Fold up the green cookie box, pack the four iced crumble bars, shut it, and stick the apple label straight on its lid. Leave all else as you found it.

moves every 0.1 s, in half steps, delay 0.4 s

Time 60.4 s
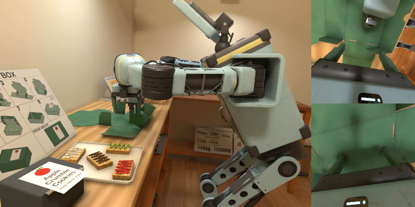C513 R477582509499600499515501599109e519511571 L471565476504598517599498485103e503518398

L500516500498500490500
R500510500 L499516502499500488483
R500472500 L499514502
R498426499503500499496
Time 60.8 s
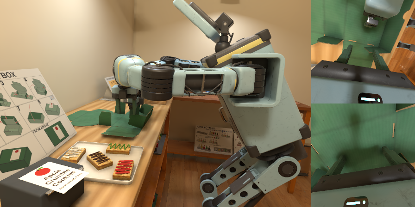C513 R477582509499600499515501599109e519511571 L471567476506598517599496485062e503519399

R496392498
R498390504500500500478
R499408530497500501500
R501430560495500502470 L500504500
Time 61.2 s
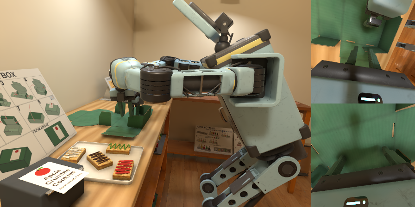C513 R477581509500600500515500599110e519510571 L470569476514598516598489485031e503521401

R506464587493500501500e534482582
R508494601492500503470e543496593 Le501496498
R509508608492500503500
R509508608492500503470
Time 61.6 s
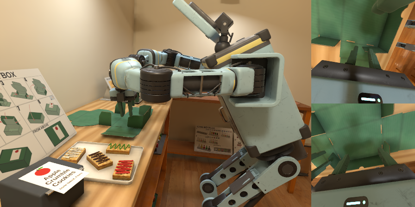C513 R476559511499600499514501599083e521499574 L471569476513598516598489485031e503521401

R509510608492500503500
R509510608492500503475
R509510608492500503500e562514571
R508514605492500503500
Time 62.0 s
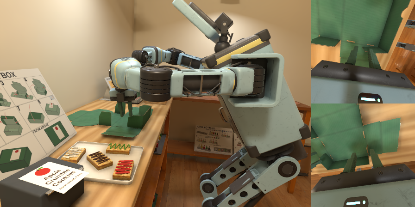C513 R478555531496600494514507599039e530497593 L470569476513598516598489485031e503520400

R507534594492500503500
R507562576492500503500
R504586544494500504500
R501594516495500502500
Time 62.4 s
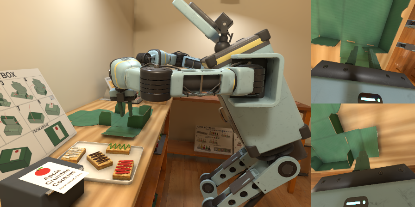C513 R480557555494599487514513598000e543502610 L471569476513598516598489485031e503520401

R500564500
hold
hold
R500500500
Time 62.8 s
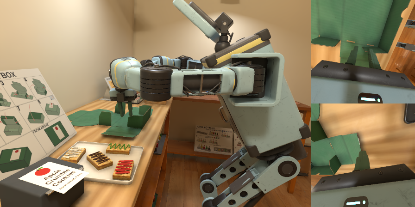C513 R481568571491598482514520597000e552509619 L471569476513598516598489485031e503520401

hold
hold
hold
R500456500e505476503 L500492500500500500531
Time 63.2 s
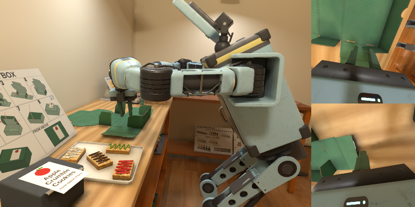C513 R481576571491598480513521597000e552513620 L471569476513598516598489485031e503520401

R500414496500500500510e501458498 L500478500498500499537
R498400477502500501507 L496464500
R495416454503500499529 L488460501499500502528
R493446430506500496500 L478464501
R491474410509500495540 L468470503499502502512
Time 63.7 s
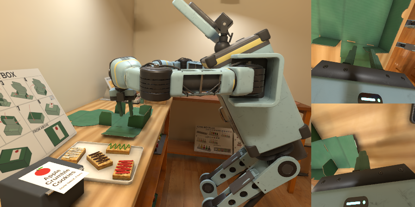C513 R481570571491598480513521597000e552511620 L470568476514598516598489485045e503520401

R491490401511500494533e437474436 L462480506497502501500
R492494399511500494540e435476426 L458490509497500501512
R492496399511502494528e441476422 L455496508
R492498399511502494538 L455500508499500502506
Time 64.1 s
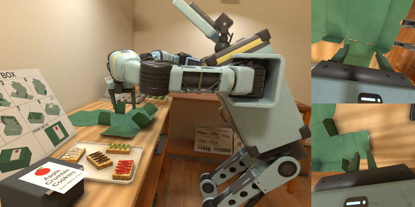C513 R480555559492598484514517598028e548503615 L467560476513598515598489485087e502516403

R492496399511500494500 L455502508498500504500
R492498399511500496518 L456508508496500503500
R491508401508500497500 L461518508
R493524406505500498500 L468528507
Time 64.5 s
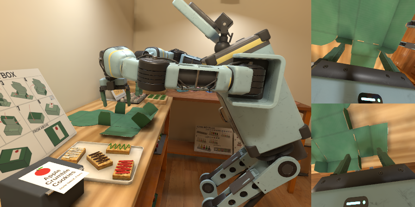C513 R479554538497600492515508599085e534498600 L458558478513598513598489485110e500514410

R495556431 L479540501499500502500
R496584461e483536466 L489544499496500503500e502512505
R499600484 L496546503
R500598496 L498544504
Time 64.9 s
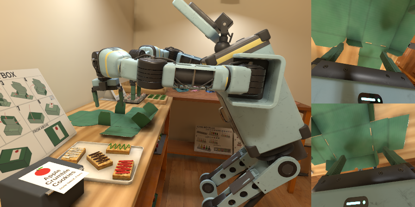C513 R477555516500600500515500599110e524497580 L449560479512599512598490485110e499514419

R500578500 L500548500497500501500
R499552502 L499542497
R499534502 L501528498499500502500
R501524503
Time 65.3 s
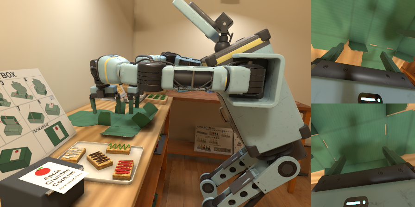C513 R476573508501600500516500599110e519504570 L447570480511599510598491485110e499517422

R501518503
R502518501
hold
hold
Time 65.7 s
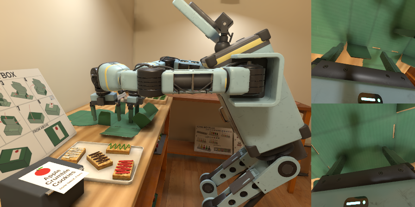C513 R476582508500600499515501599109e519511570 L447577479510599509598492485110e499521422

L504500502500502500500
L508500502
L511500501500502500500
L510498498
L510488498500500496500
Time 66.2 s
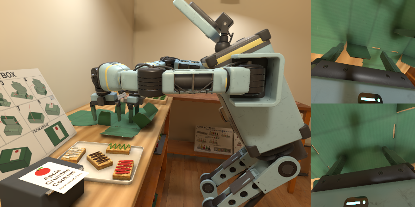C513 R476582508500600499515501599110e519511570 L447577479510599509598492485110e499522422

L512476499499500493500
L518468500498502490500
L521468497499502488500
L515480496
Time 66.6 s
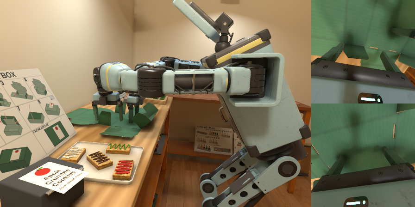C513 R476582508500600499515501599110e519511570 L450576479510599509598492484110e499522420

L508494497498500495500
hold
L502502501
hold
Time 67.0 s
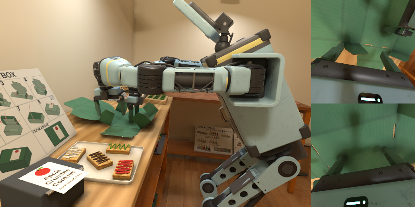C513 R476582508500600499515501599110e519511570 L453570479515598508598486483110e499519420

hold
L516490499500500496500
L529478496500500491500e501486483
L538476494501500489500
L539480492502500490500
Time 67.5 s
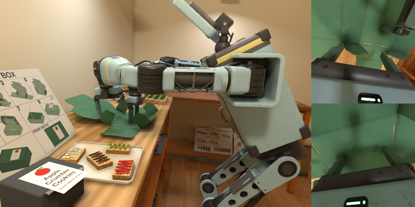C513 R476582508500600499515501599110e519511570 L453569479516598508598486484110e499519420

L539486492504500491500
L539494492503500493500
L538500494503498493500
L534504494503498495500
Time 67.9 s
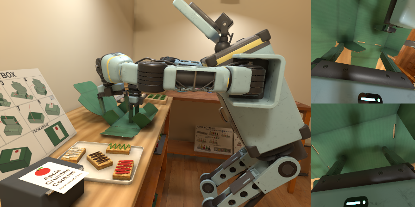C513 R476582508500600499515501599110e519511570 L459565478520598508597481484110e499517416

L520504496502500496500
hold
L498502499501500498500
hold
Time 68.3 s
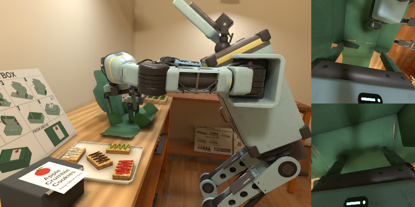C513 R476582508500600499515501599110e519511570 L467563476524596511596478484110e500518409

hold
hold
L521504497503500499500
L543508493504500502500e512506459
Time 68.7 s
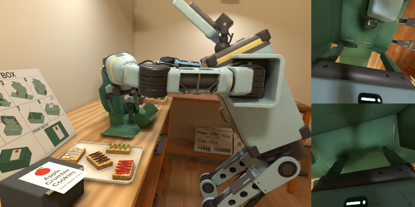C513 R476582508500600499515501599110e519511570 L469563476525596512596478484110e501518407

L544514492503500504500e511502461
L534516494501500507500
L519514498502500510500
L507512499502500510500
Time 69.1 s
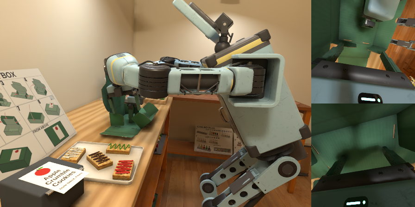C513 R476582508500600499515501599110e519511570 L472564475524596514596478484110e501519405

L503508499
L500506500500500500500
hold
hold
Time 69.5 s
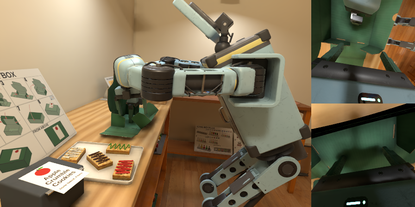C513 R476582508500600499515501599110e519511570 L478566474517597515598486483110e503519398

hold
L491500500499500502500
L481498502501500507500
L474496503501500512500
L474498503499500511500
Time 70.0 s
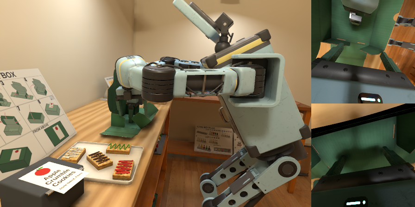C513 R476582508500600499515501599110e519511570 L479567474515598516598488483110e504520396

L467498504500500509500
L462500506503500508493
L471504504502500505500
L488508501500500500473
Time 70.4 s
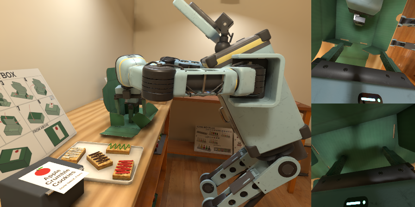C513 R476582508500600499515501599110e519511570 L476566475510598516598493483110e504519396

L498510499499500497500
L500512500498500495473
L500516500499500493500
L497516501499500493475
